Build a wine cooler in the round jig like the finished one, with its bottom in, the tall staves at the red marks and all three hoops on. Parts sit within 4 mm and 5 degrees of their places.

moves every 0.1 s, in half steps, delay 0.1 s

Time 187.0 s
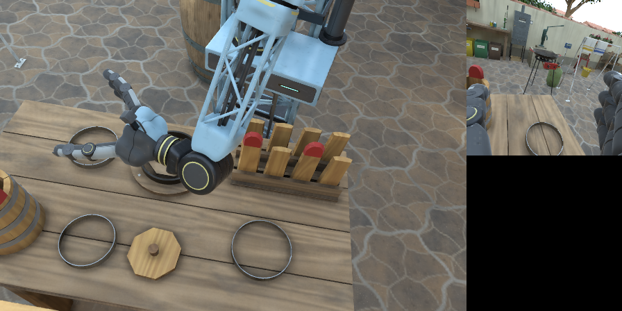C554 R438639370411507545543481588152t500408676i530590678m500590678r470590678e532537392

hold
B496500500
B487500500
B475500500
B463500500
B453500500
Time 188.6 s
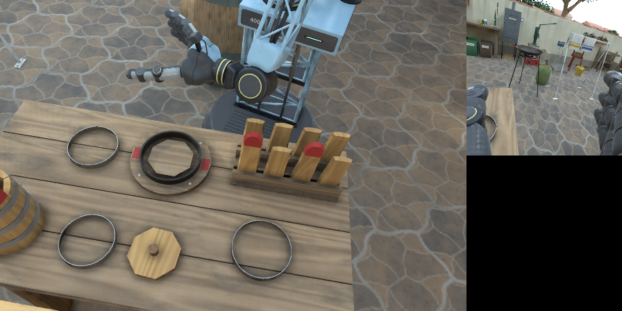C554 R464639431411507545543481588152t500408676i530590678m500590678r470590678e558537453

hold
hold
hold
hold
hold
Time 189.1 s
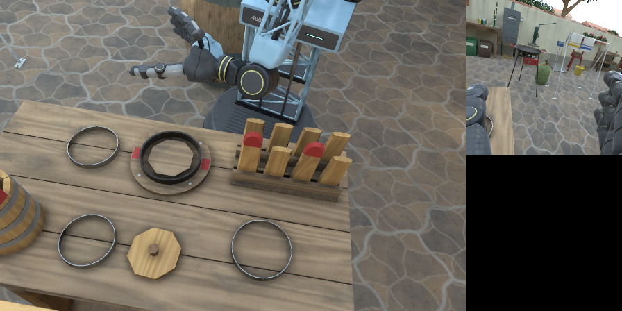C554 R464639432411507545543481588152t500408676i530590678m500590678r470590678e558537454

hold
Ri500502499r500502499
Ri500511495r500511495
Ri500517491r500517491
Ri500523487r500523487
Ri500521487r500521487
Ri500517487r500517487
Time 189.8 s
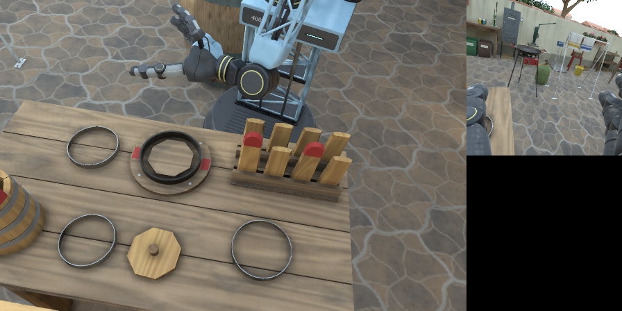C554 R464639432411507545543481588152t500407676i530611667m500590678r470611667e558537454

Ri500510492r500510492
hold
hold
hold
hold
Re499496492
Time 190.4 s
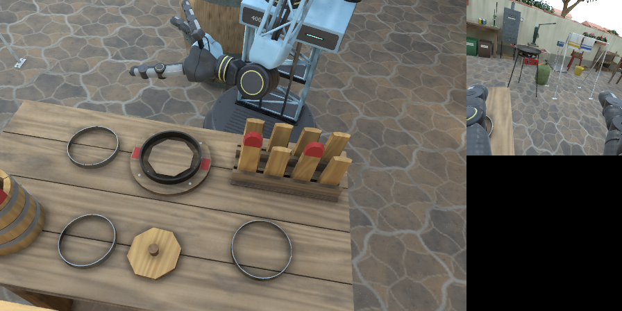C554 R464639432411507545543481588152t500407676i530625657m500590678r470625657e558537454

R500502500e501494487
Re499494483
Re499492483
Re501490480
Re499488477
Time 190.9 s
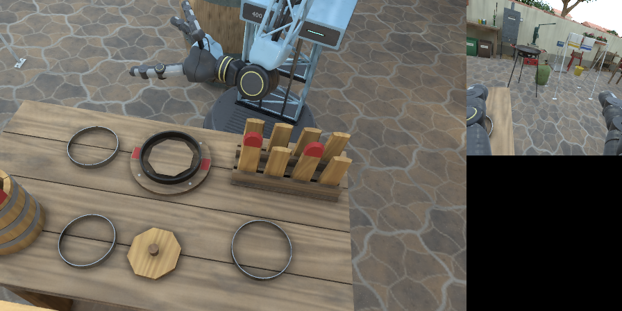C554 R464640432411507545543481588152t500407676i530625657m500590678r470625657e558535449

Re498488475
Re498488475
Re498488475
Re498488475
Re498488475
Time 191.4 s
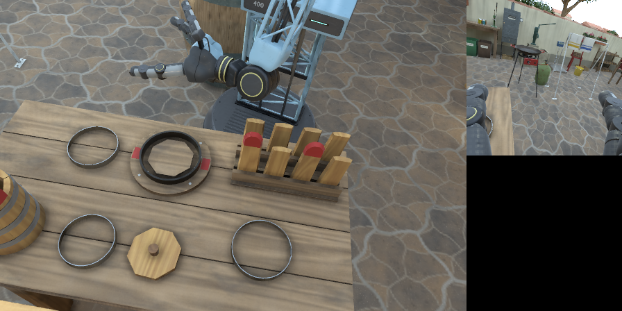C554 R464640432411507545543481588152t500407676i530625657m500590678r470625657e558532442

Re498488475
Re498490475
Re499490477
Re497490477
Re497490477
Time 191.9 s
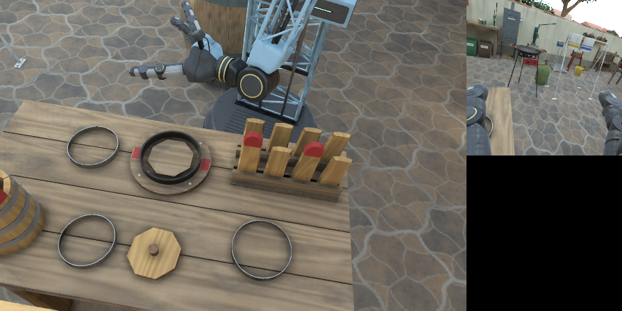C554 R464640432411507545543481588152t500407676i530625657m500590678r470625657e558529435

Re497490477
Re497490477
Re498490479
Re498492484
Re499494487
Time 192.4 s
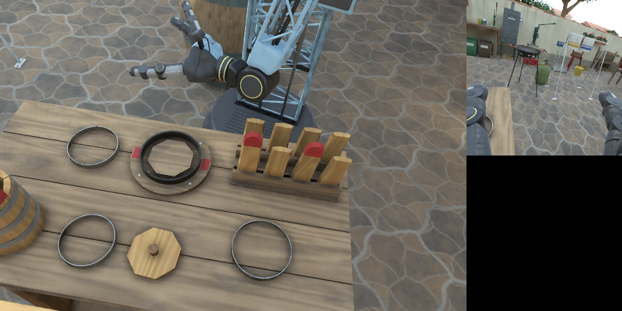C554 R464640432411507545543481588152t500407676i530625657m500590678r470625657e557527429

Re499494492
R500498500e500494494
hold
hold
hold
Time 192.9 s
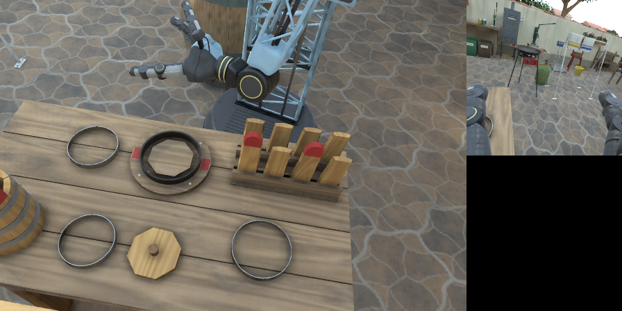C554 R464640432411507545543481588152t500407676i530625657m500590678r470625657e557527428

hold
R500492500t500502500m500498500
R500486496t500506500m500494500
R501496480499498498500t500509500m500491500
R500510463498498496500t500510500m500491500
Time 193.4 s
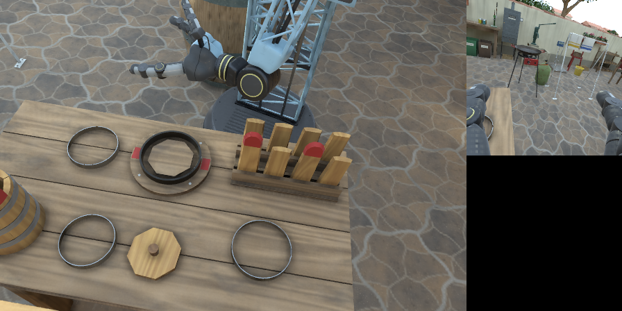C554 R464639429411508544542481589143t500415676i530625657m500582679r470625657e557526428

R501522450496494495500t500510499m500491499
R503526443494490492500t500508499m500490499
R505530438493486483500t500507500m500490500
R503532434495482476500t500506500m500490500
R502532432496480474500t500507500m500489500
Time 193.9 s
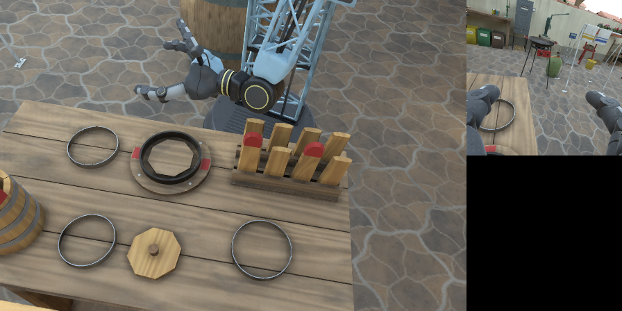C554 R465646414409521535531480593119t500426676i530625657m500568678r470625657e555527428

R502532430498478473500t500507500m500489500
R502532430498478473500t500508499m500489500
R502532430498480473500t500508499m500489500
R502534430500480474500t500508500m500489500
R502534430501478476500t500508500m500488500
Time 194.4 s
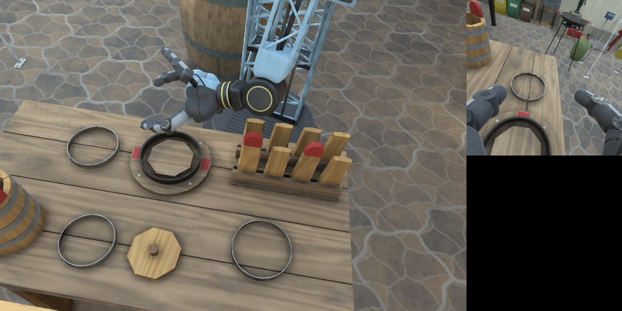C554 R466656394411543518508476597091t500437676i530625657m500551678r470625657e549524430

R502534430499476477500t500509500m500488500
R502534430499476477500t500510500m500488500
R500534431499476477500t500510500m500495500
R500534431500476478500t500509500m500495500e473504498
R500534431500476478500t500510500e474508495
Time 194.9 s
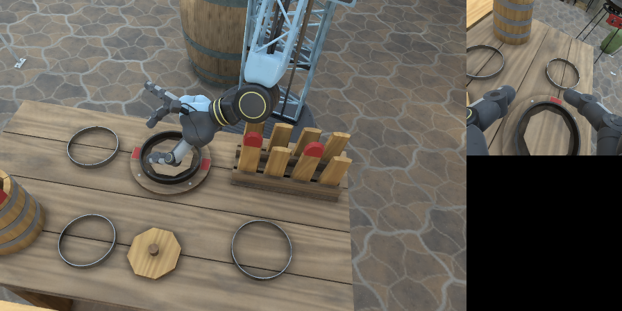C554 R467666374420560500483476595064t500450676i530625657m500537678r470625657e541525430

R504536429499474481500t500511500e471512497
R500536431499474481500t500503500e467514498
R500536431499474481500t500507499i500498501m500487497r500498501
R500534431498474484500t500501500i500500499m500499500r500499500
R500536431496474484500t500504500i500501499r500501499
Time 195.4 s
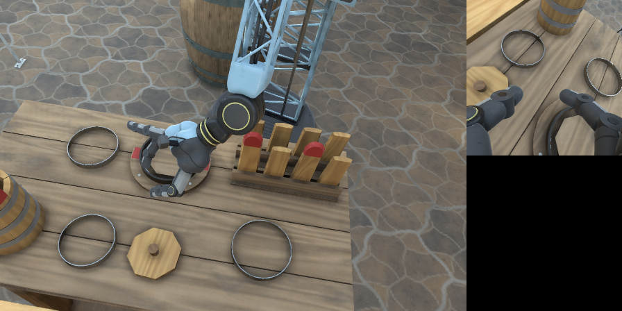C554 R468676354433572483457481588046t500459676i530621660m500529677r470621661e533530428

R500536431496474484500t500504500i500503497r500503497
R502536430496474484500r500503497
R500534431495476487500i500505496r500505496
R499534435494478490500i500505496m500501500r500505496
R500532442493484494500
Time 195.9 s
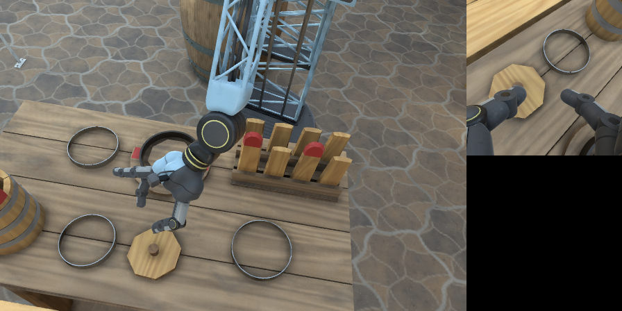C554 R468685335447579467437490577048t500463676i530622659m500534678r470622660e523540425

R501532450494488496500r500503497
R501532461
R499532472
R500530485
R500522496
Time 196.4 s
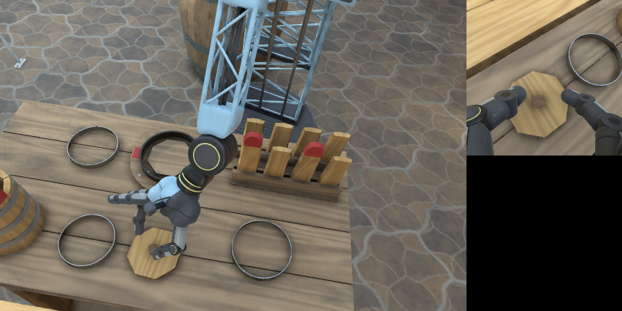C554 R469694325451579463433493574048t500463676i530625657m500534678r470625657e520550422

hold
R498502501
hold
hold
R505510502500498500500
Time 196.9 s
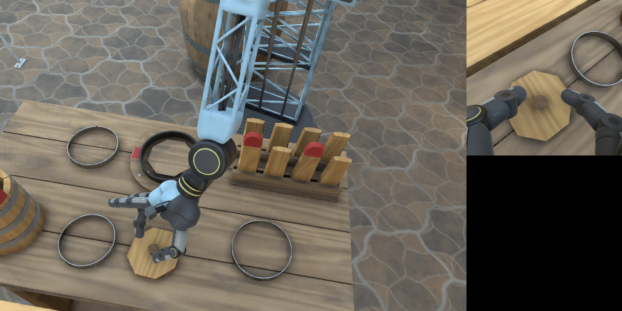C554 R469696325451579463433493574048t500463676i530625657m500534678r470625657e521552421

R509522505
R509532505e515520489
R505536502e514526488
R503532501
R500526500
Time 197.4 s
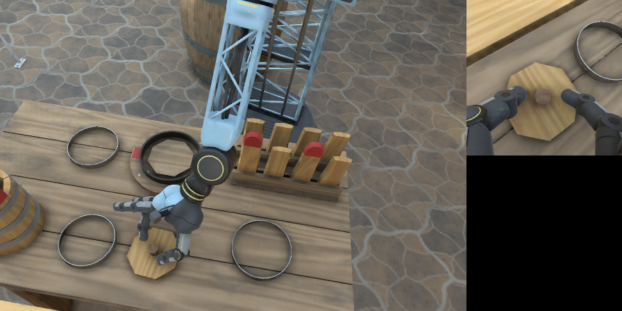C554 R470703325451579462432493573048t500463676i530625657m500534678r470625657e523557419

R500514500
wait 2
Rt500501500m500498500
Rt500504500m500495500
hold
Rt500504500m500495500
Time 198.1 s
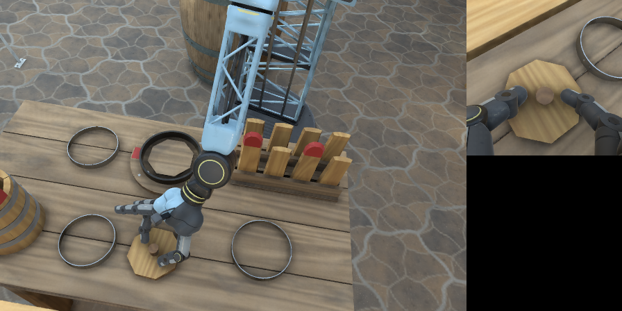C554 R470705325451579462432493573042t500465675i530625657m500531678r470625657e524558418

Rt500504500m500495500
Rt500504500m500495500
Rt500504500m500495500
Rt500504500m500495500
Rt500504500m500495500
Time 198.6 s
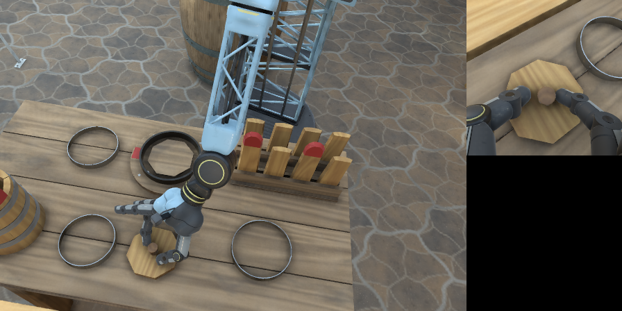C554 R470705325451579462432493573032t500470675i530625657m500525678r470625657e524558418

Rt500504501m500501500
Rt500504501
Rt500504500
Rt500505500
Rt500506500
Rm500499500
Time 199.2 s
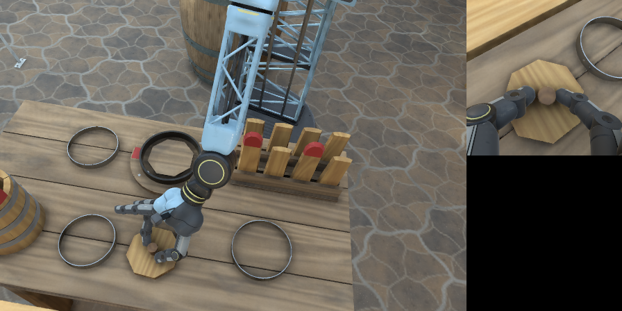C554 R470705325451579462432493573026t500476676i530625657m500526678r470625657e524558418

Rt500505500
Rt500506500
Rt500502499m500497499
Rt500504498i500498502m500490497r500497503
Rt500507497i500493506m500485495r500493506
Rt500504498i500492506m500490497r500493506
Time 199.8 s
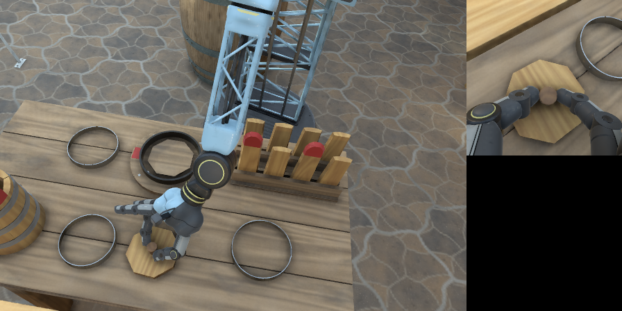C554 R470705325451579462432493573020t500481676i530624658m500525678r470624658e524559418

Rt500503499i500492506m500493498r500492506
Ri500492506r500492506
Ri500492505r500492506
Ri500492505r500492505
R501498502i500493504
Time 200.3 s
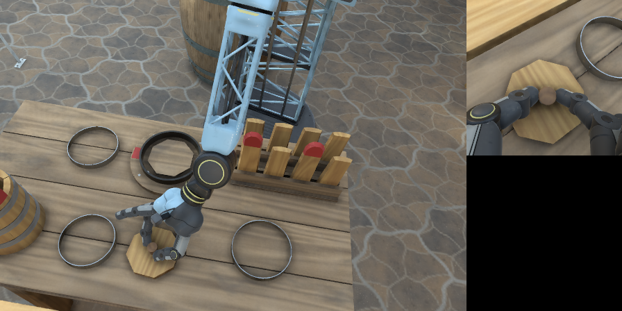C554 R470705325451579462432493573020t500481676i530610668m500524678r470611668e524559418

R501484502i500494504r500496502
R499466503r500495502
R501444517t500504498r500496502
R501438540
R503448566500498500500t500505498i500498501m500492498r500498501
